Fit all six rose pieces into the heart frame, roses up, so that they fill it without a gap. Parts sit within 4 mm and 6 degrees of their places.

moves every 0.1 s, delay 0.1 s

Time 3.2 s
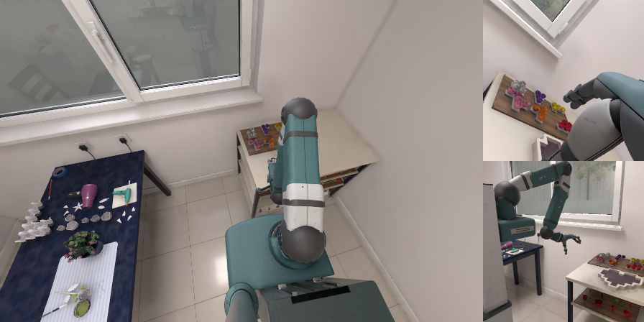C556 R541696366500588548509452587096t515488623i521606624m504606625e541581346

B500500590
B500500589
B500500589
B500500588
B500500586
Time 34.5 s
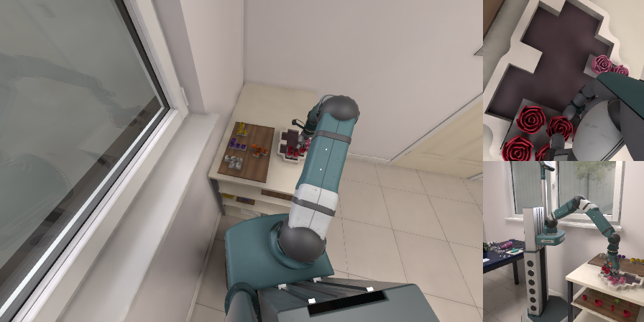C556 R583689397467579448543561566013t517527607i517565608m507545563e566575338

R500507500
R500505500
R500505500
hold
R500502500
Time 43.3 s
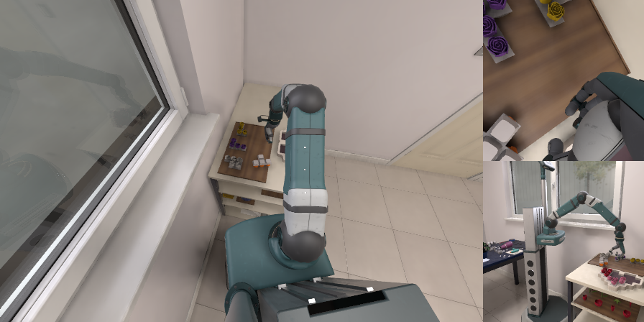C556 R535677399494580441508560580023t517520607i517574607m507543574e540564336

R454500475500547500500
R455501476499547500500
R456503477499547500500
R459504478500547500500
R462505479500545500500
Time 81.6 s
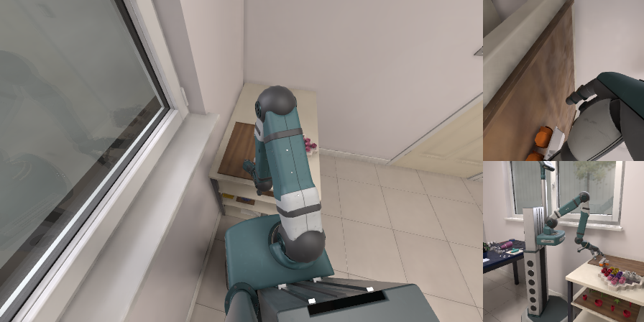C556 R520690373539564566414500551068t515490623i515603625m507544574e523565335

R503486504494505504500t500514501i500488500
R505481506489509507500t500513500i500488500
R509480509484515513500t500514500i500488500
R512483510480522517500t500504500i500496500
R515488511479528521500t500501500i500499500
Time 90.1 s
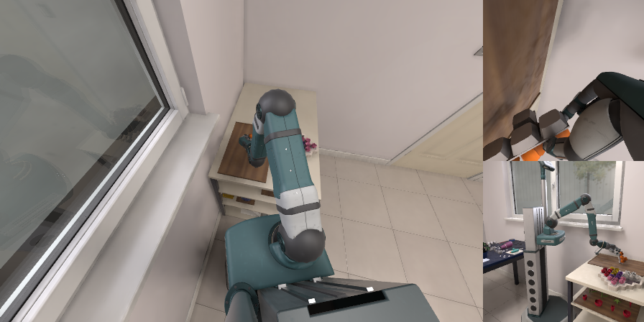C556 R515678414542534584410500544012t516527624i515564625m507545563e524570339

R500503500
R500506500
R500508500
R500508500
R501507500
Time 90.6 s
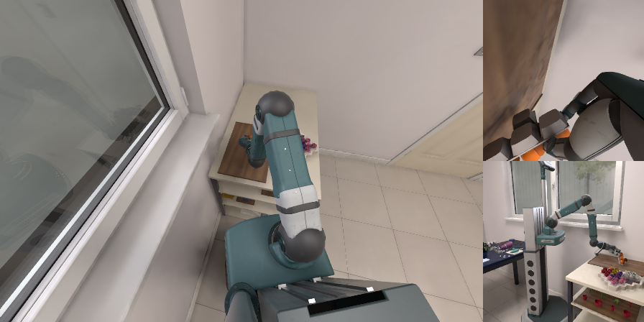C556 R515681414542534584410500544012t516527624i515564625m507545563e524572340

R500506500
R499504499
R498503497
R498503495499500501500
R497504493498500501500
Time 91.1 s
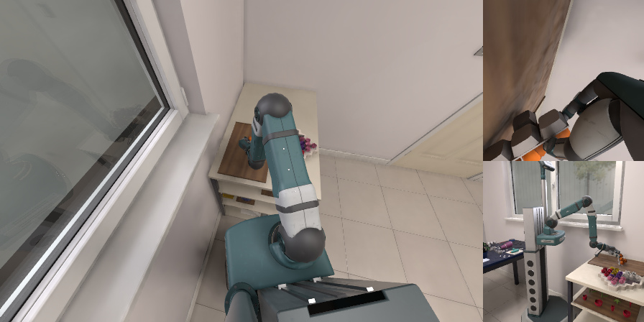C556 R515683413541535584410500544012t516527624i515564625m507545563e523574341

R496506492496500502500
R495508491494500503500
R495509491493501504500
R496509492492501504500
R496509493492501503500
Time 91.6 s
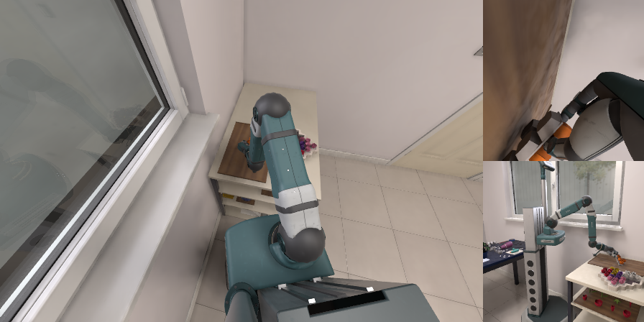C556 R513687408540545580411500545012t515528624i516564625m507545563e522573340

R496509494493501503500
R497509495495501503500
R498508497497501502500
R498507498498500501500
R499505498
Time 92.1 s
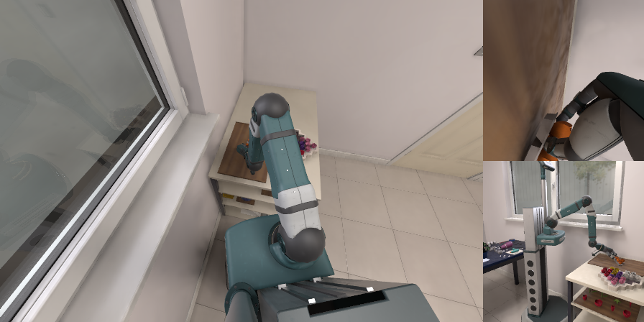C556 R511692406539553576411500546011t515528624i516564625m507545563e521574340

R499504498
hold
hold
hold
R500501500
R500502500t501508498i501493498
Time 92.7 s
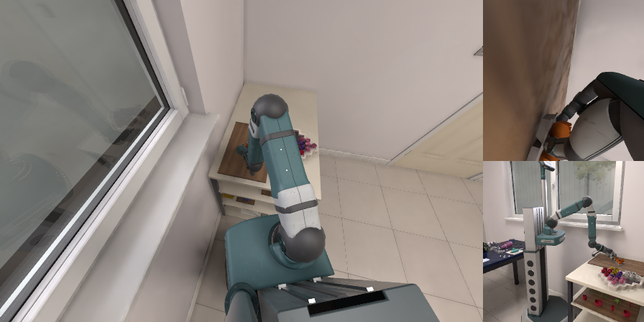C556 R511693405539553576411500546011t516528624i516564625m507545563e521574341

R500502500t500503500i500498500
Rt500499500i500501500
R500501500t500497500i500503500
Rt500495500i500505500
Rt500490500i500511500m500499505
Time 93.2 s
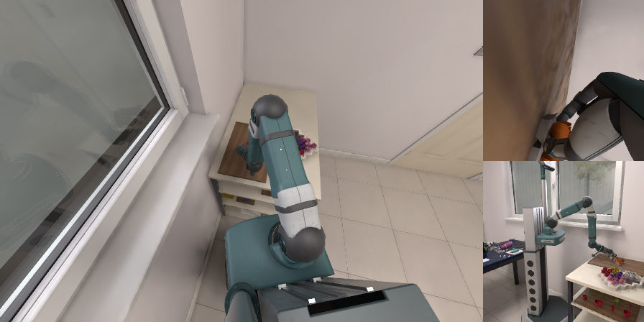C556 R511694405539553575411500546015t515526624i515567625m507545563e521575341

Rt500492500i500509500m500499506
Rt500495500i500505500m500500506
Rm499500506
Rm499500505
Rm500499504
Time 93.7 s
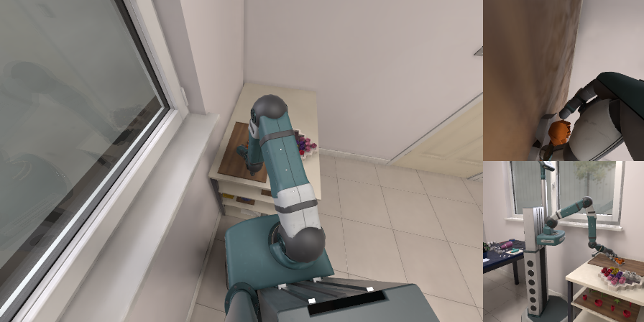C556 R511694405539553575411500546027t515518624i515576625m506544571e521575341

R500499500
hold
R500498499m500500501
R499497498
R498494496500499500500
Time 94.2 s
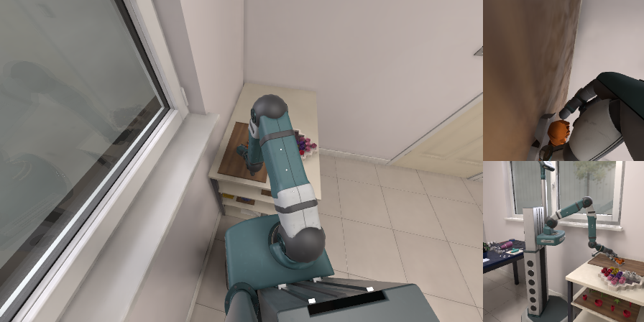C556 R511693405539553575411500546027t515517624i515576625m507543574e521574341

R497491493499499500500
R495485491496500502500
R495480490493501504500
R495477491492502504500
R496478493492502504500
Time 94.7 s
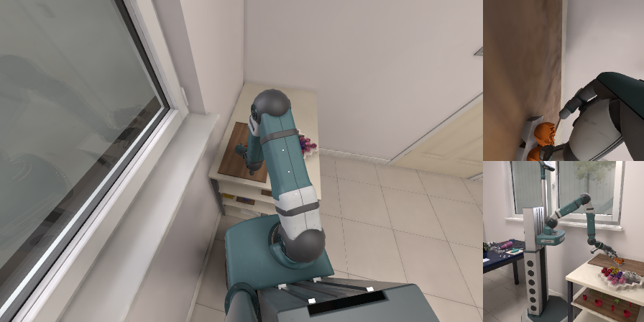C556 R509687402537558573411500546027t515517624i515576625m506543574e521567336

R498486496495502503500
R500494499
hold
hold
hold
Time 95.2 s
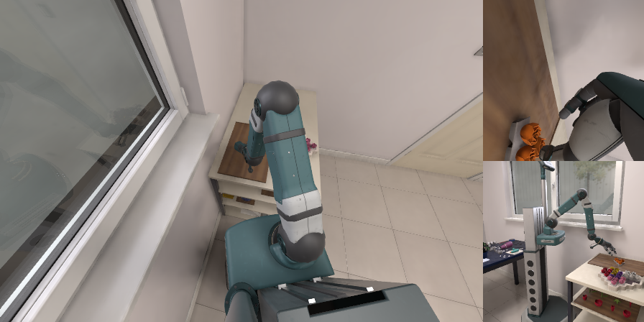C556 R508682400537564567412500548027t515517624i515576625m506543574e522560331

Rt500497501i500505501
Rt500488501i500514501
Rt500478501i500523500
Rt500476498i500524497
Rt500482497
hold
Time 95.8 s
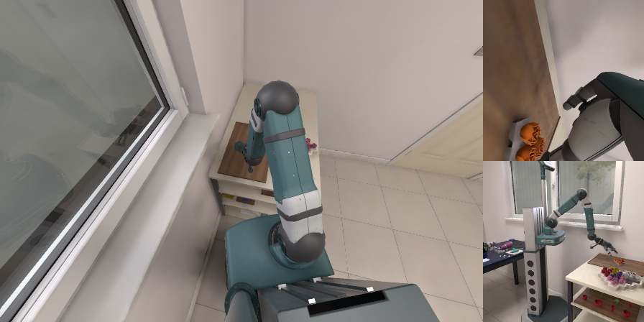C556 R508682400537564568412500548064t515493625i515601625m506543574e522560331

hold
hold
hold
hold
hold
hold
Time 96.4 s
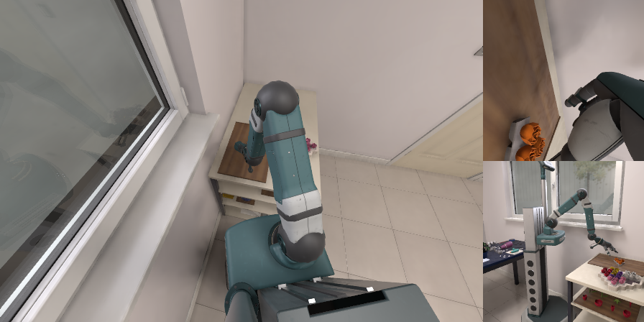C556 R508682400537564568412500548069t515488623i515601625m506543574e522560331

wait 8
R500499501499500500500t500506501i500498500
R500499502498501500500t500516501i500489501
R502498505496502501500t500517497i500490500
R504497507494504502500t500514493
R505497511490506503500t501513485i500494491
R506497514486507504500t500510486i500490484
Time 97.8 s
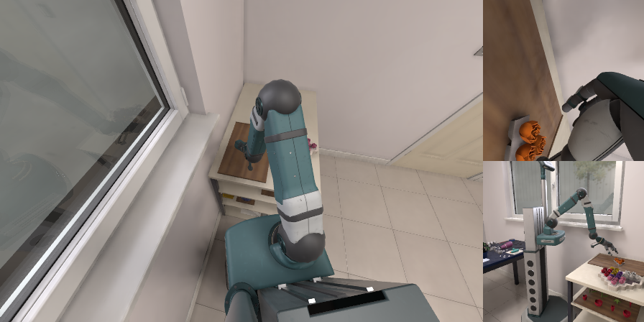C556 R509681402538569562414501551043t515508619i515589625m506543574e523558329

R507498516484509504500t501511489i501490483
R508499516482511505500t500506495i501491489
R507499516481512505500t501506498i500501503
R506498515481513505500t501508498i500498503m500500498
R506499513481514505500t500501500i501497498m500501500
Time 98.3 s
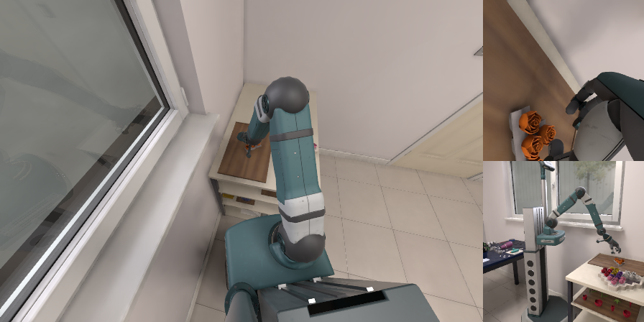C556 R513681409540586531424512564024t517521606i516578611m506543574e526557329

R506500512481514504500t500503499i502490493m500500498
R505500512482514504500t500506499i502488493m500500497
R505500511482515503500t500497501i500501500m500500501
R505500511482515502500
R504500510482515502500i499506502
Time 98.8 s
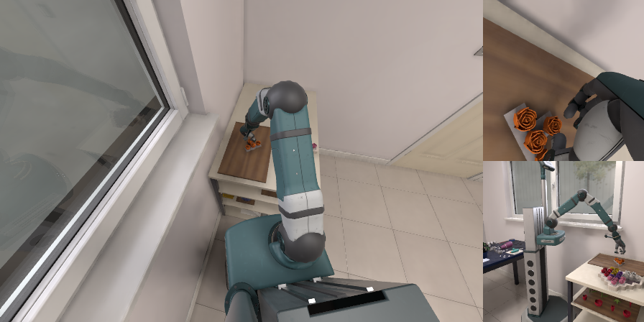C556 R515681413536593491441530575016t517525606i517569606m506543573e528564336

R503500510482515501500
R503500509483515500500
R503500509485515500500
R502501508486513499500
R501501506489510499500
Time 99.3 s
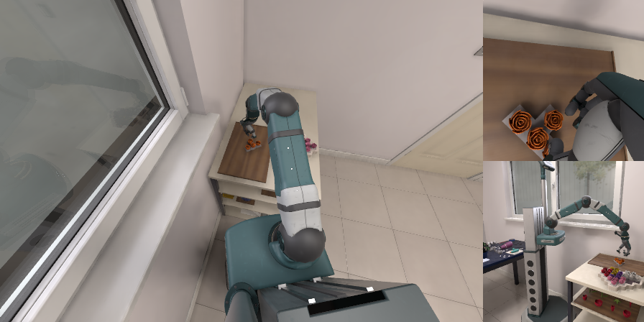C556 R517681416528585456460552576022t517521607i517573607m506544574e528578344

R501501504492507499500
R501499502496504499500
R500499501498502500500
hold
hold
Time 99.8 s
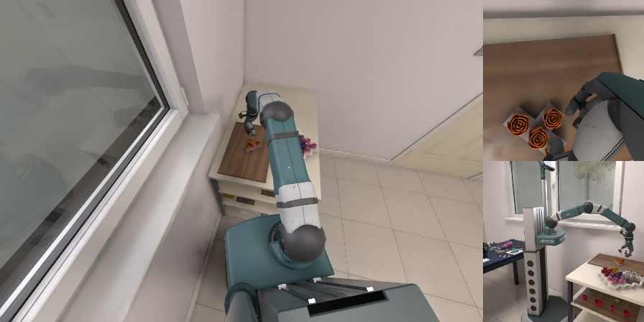C556 R517681418524580445468560573022t517521607i517573607m506544574e528585347

R500500500
hold
R500501500
R500506501500498500500
R499513501500497500500
R498518501500496500500
R498519501500497500500
